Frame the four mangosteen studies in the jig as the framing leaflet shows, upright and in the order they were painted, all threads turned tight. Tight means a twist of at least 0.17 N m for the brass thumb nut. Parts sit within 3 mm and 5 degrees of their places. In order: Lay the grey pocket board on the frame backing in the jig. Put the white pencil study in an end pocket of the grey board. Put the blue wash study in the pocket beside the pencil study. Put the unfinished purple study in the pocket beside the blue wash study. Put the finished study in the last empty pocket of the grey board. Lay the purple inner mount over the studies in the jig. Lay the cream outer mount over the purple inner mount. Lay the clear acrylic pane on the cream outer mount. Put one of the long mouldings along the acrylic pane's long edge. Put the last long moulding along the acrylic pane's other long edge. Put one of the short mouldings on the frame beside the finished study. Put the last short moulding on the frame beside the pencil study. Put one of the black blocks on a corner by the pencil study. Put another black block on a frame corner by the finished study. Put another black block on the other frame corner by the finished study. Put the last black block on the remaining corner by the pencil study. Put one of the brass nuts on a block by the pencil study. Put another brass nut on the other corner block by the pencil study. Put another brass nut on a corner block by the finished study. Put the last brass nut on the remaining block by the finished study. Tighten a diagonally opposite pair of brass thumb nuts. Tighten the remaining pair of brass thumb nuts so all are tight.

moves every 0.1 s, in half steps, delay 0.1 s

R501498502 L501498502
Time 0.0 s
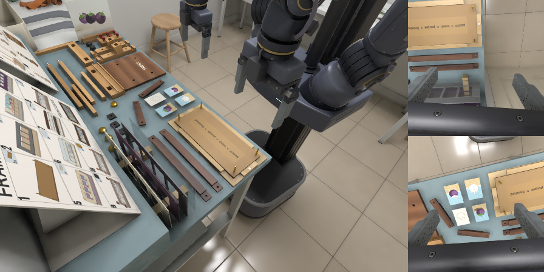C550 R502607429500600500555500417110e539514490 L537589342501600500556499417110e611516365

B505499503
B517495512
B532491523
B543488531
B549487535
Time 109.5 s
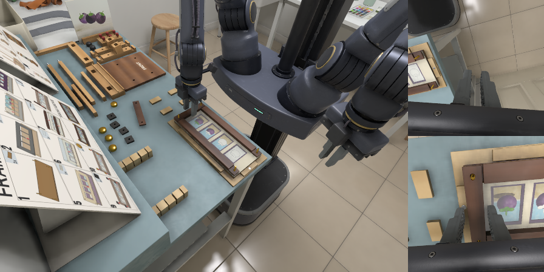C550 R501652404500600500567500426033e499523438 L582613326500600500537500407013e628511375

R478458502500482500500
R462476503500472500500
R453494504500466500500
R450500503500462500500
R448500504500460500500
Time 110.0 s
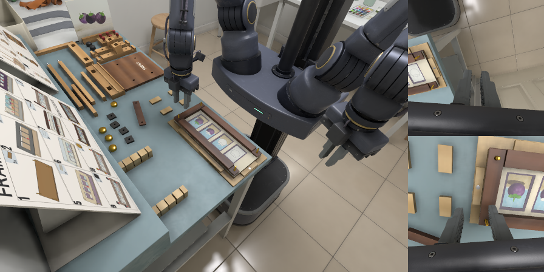C550 R490647405500600500584500446036e493523448 L582613326500600500537500407013e628511375

R450500503500460500500
R450500503498460501500
R447500502498460501500
R447500502500462500500
R448500504501462502500
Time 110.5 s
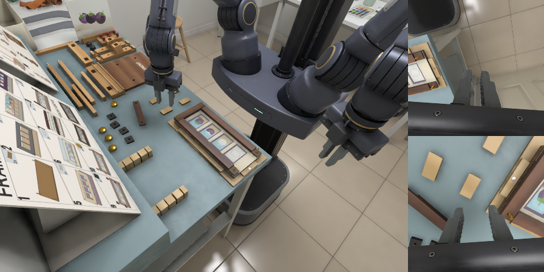C550 R476647405500600500598499480036e486527453 L582613327500600500537500407013e628511375

R448500504501460502500
R450500503500460500500
R450500503500462500500
R450500503498462501500
R450502503498462501500
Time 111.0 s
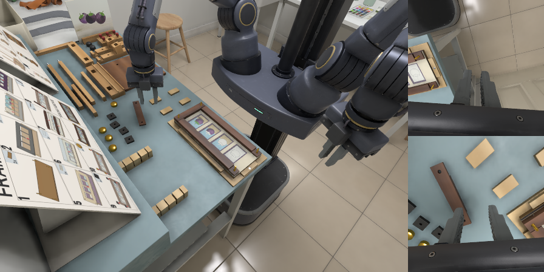C550 R462647406500600500598500517036e479532458 L582613327500600500537500407013e628511375

R456512502500466500500
R466522502500472500500
R480532503501486502500
R494534501499494503500
R500522500
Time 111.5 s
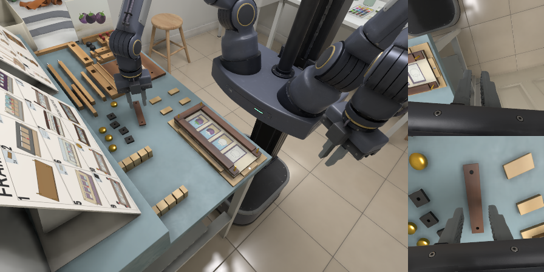C550 R454654406500600500593500537036e474539457 L582613327500600500537500407013e628511375

hold
hold
hold
R500514500
R498530501
R498536501
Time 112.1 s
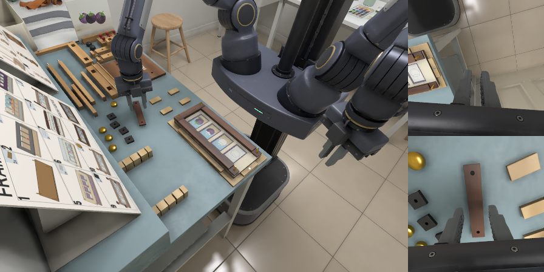C550 R454657406500600500593500537036e472541455 L583613327500600500537500407013e628511375

R501532502500500500500
R503518501
hold
R501498502
R501498502500500500477
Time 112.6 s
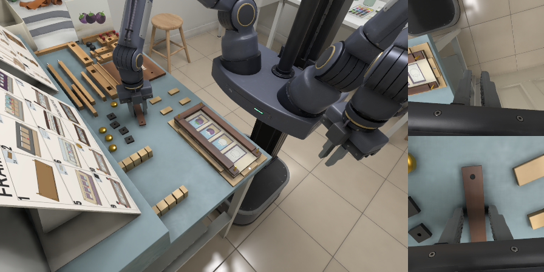C550 R454663406500600500593500537036e470544453 L582613327500600500537500407013e628511375

hold
hold
hold
hold
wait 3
R501488502
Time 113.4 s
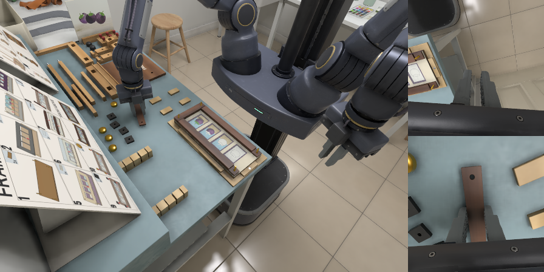C550 R454663406500600500593500537023e470544453 L582613327500600500537500407013e628511375

R501472502
R503450501
R506434499500502500500
R520434490500508500500
R539450480500514500500e524472504
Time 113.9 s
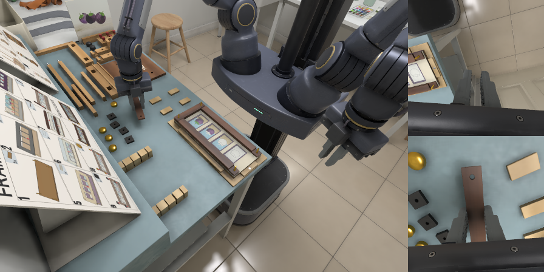C550 R455651405499600500593501536023e476536457 L582613327500600500537500407013e628511375

R563472468500524500500
R582490458499532498500
R592498452499534498500
R594500451502536499500
R592500452502536499500
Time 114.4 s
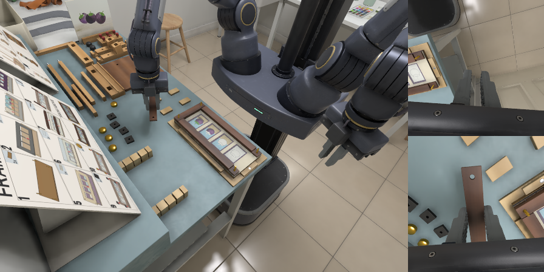C550 R474646395500600500599500510023e483531447 L582613327500600500537500407013e628511375

R592500452500536500500
R593500453500536500500
R594500451500536500500
R594500451499536498500
R594500451497536499500
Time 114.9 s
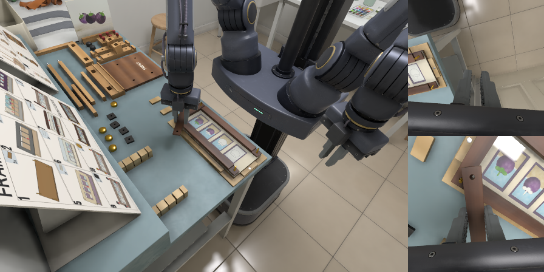C550 R500647381500600501597500477023e495529430 L583613326500600500537500407013e628511375

R592500452498536501500
R592502452500536500500
R592502452499536498500
R592500452499536498500
R592500452500536500500e562512452
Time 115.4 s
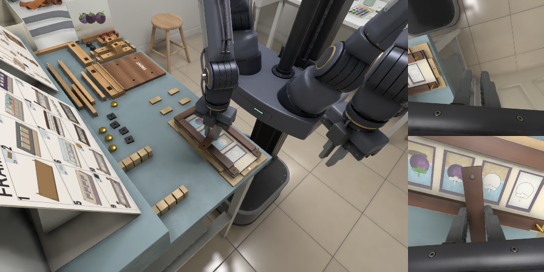C550 R525647367500600500584500445023e512530415 L583613326500600500537500407013e628511375

R589500454500534500500e561514457
R575500462499530498500e553512467
R549498476497520499500e535508480
R524498490497510499500
hold
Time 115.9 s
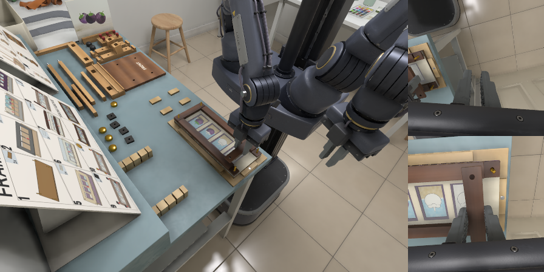C550 R544647357500600500567500426023e524532407 L583613326500600500537500407013e628511375

R501500502500500500500
hold
hold
R502500499
R504502495
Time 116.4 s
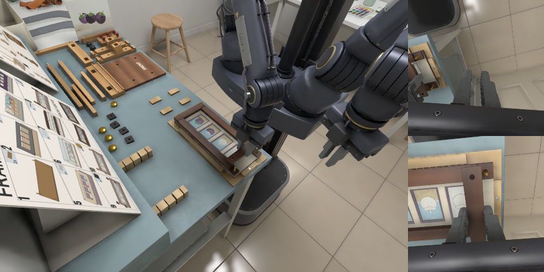C550 R544648356500600500567500425023e524533407 L583613326500600500537500407013e628511375

R510506489
R515510486
R514508489
R509504492
R503504498
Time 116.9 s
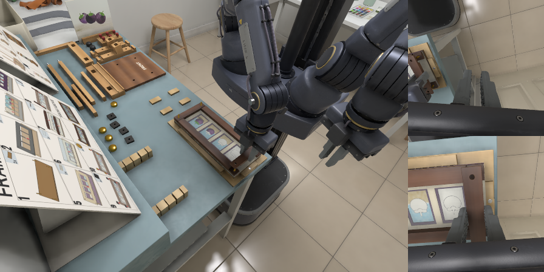C550 R547650353500600500567500425023e526535404 L583613326500600500537500407013e628511375

R501506502
R499508503
R501512502
R501518502
R501520502
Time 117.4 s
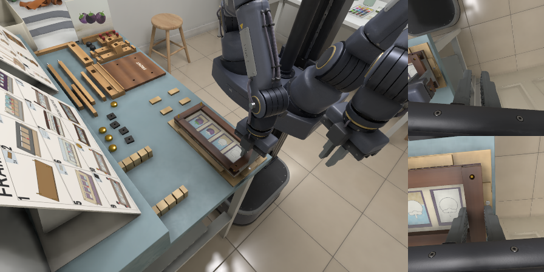C550 R547653353500600500567500425023e527537402 L583613326500600500537500407013e628511375

R501518502
R500512500
hold
hold
hold
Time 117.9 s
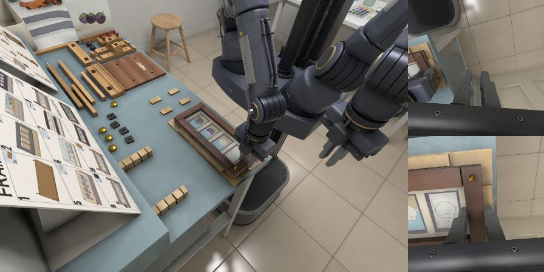C550 R547656352500600500567500425023e527539401 L583613326500600500537500407013e628511375

R501500502500500500510
hold
hold
hold
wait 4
R499498506
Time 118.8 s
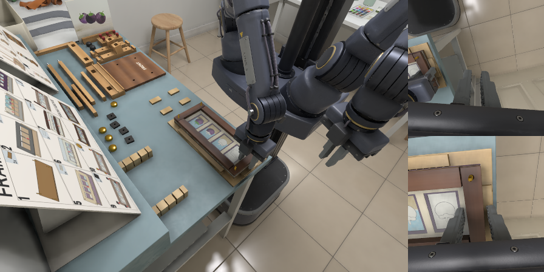C550 R548656352500600500567500425033e527539400 L583613326500600500537500407013e628511375

hold
R499498503
hold
hold
R499478503
R496460505500500500503
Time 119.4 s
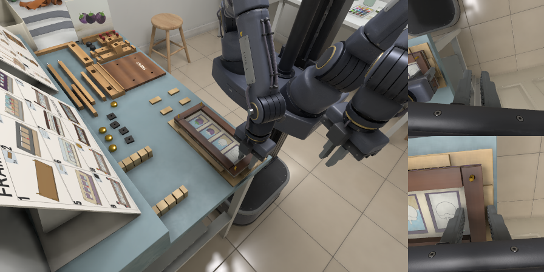C550 R547655353500600500567500425033e527538401 L583613326500600500537500407013e628511375

R476452508
R452458514500502500500
R423474520500504500500
R403492526500506500500
R391500526500506500500
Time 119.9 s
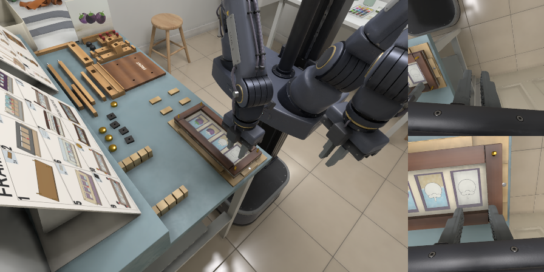C550 R532647356500600500565500424036e517532410 L583613326500600500537500407013e628511375

R393500525500504500500
R394500526500504500500
R394500526500504500500
R394500526500504500500
R389500527501506502500e443510533
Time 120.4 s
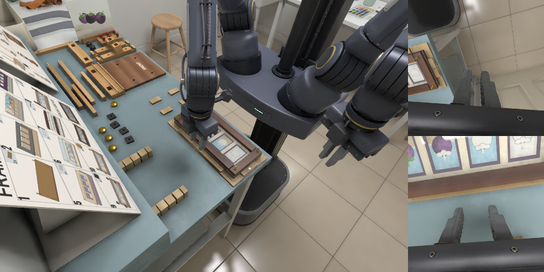C550 R502647363501600500561500421036e501533418 L583613326500600500537500407013e628511375

R392500527501506502500
R396498525498504501500
R392500527498504501500
R394500526500506500500
R393500525500506500500
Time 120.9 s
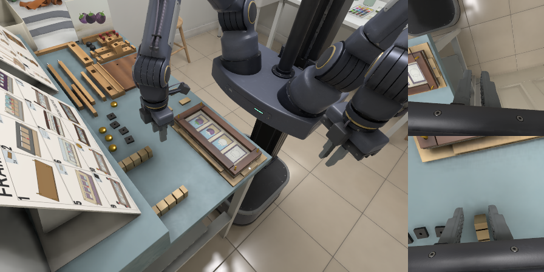C550 R473647369500600500557500418036e488537427 L583613326500600500537500407013e628511375

R397502524500504500500
R411512523501504502500
R432522516
R460532511498502501500
R484534505
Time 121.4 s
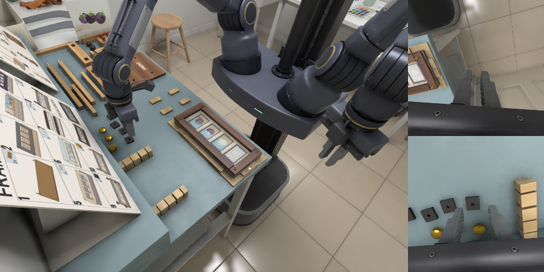C550 R451652374500600500555500416036e479545429 L582613326500600500537500407013e628511375

R499522503
hold
hold
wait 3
R502498499
hold
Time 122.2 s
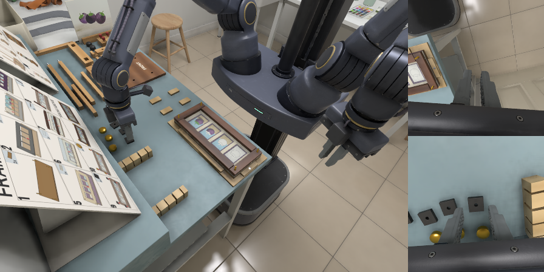C550 R451655374500600500555500416036e478546429 L582613327500600500537500407013e628511375

hold
hold
R503516501
R504532502
R501536502
R499530503
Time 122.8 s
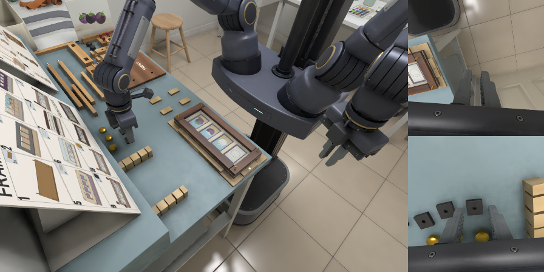C550 R452659374500600500555500416036e477549427 L582613326500600500537500407013e628511375

R499518503
hold
R501498502
R501498502500500500478
hold
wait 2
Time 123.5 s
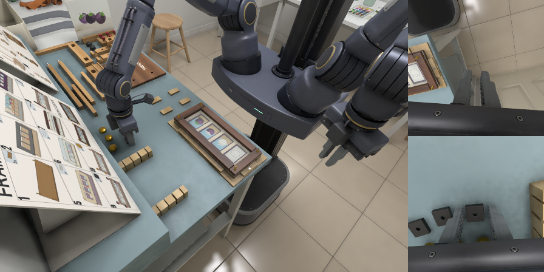C550 R451663374500600500555500416036e477551426 L582613327500600500537500407013e628511375

hold
hold
hold
hold
R501486502
R501472502
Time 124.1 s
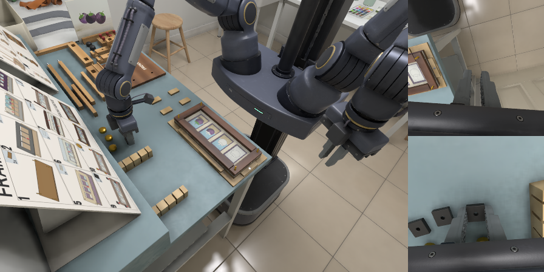C550 R451662374500600500555500416025e477550426 L582613326500600500537500407013e628511375

R503450501
R504434500
R520434494
R539448487502498499500
R565470476502496499500
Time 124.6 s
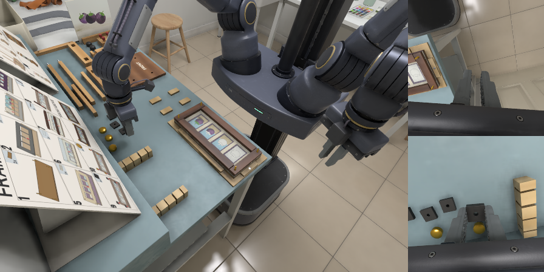C550 R455647373500600500555500417025e482541429 L583613327500600500537500407013e628511375

R585488466500494500500e528484480
R593498463
R595500464500496500500
R597500463500494500500
R597502463500494500500
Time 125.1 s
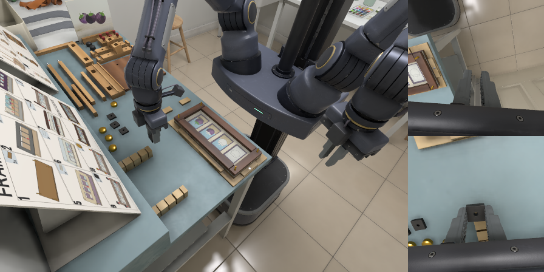C550 R480646362500600500559500419025e492537422 L583613326500600500537500407013e628511375

R597502463500496500500
R595500464499496498500
R598500464499494498500
R597500463500494500500
R599500462500494500500
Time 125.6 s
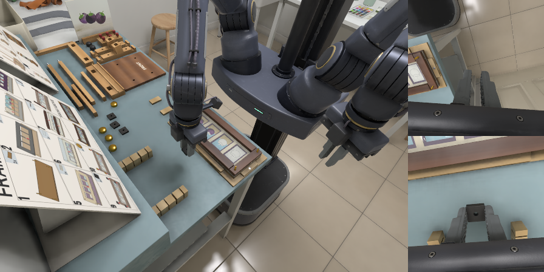C550 R507647352500600500563500422025e504537411 L583613326500600500537500407013e628511375

R595500464
R595502464497496499500
R592502466499494498500e545516467
R575500472500496500500e535516473
R552498482500498500500
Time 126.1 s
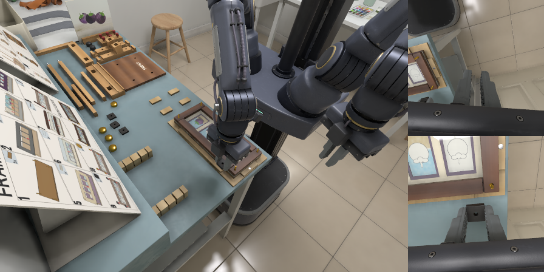C550 R531647342500600500566500425025e517540402 L583613326500600500537500407013e628511375

R526498493
R509498499
hold
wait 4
R498500504
hold
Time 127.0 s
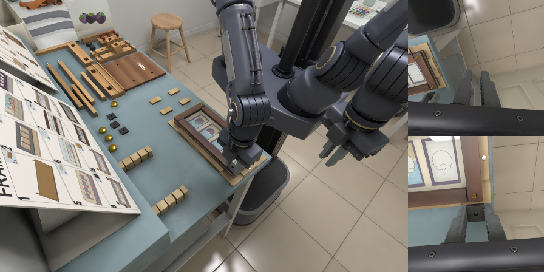C550 R534648341500600500566500425025e519541401 L583613326500600500537500407013e628511375

R499498503
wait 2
R503500505
R508500509
R513502513
R515502517
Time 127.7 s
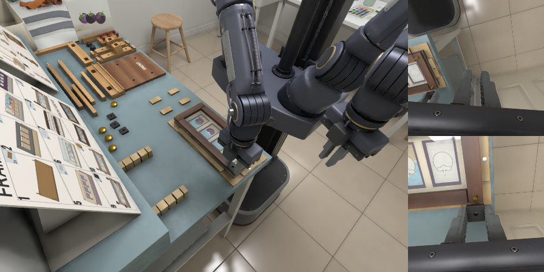C550 R535648342500600500566500425025e520540401 L583613326500600500537500407013e628511375

R513502513
R508502509
R504504507
R500506504
R499512503
